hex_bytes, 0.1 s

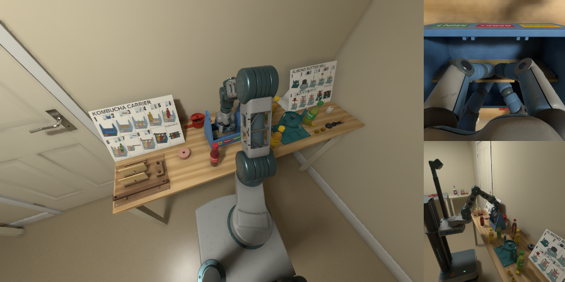R 74 665 596, -1 100 1, -92 -1 40, 7, tips 0 -11 156, 12 0 157, 0 14 157, -14 0 157. Base. Camera 733, 0 80 60, 100 0 0

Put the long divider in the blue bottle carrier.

7FF800805800800800FFF8008008008017F3800800800800800800800800800800
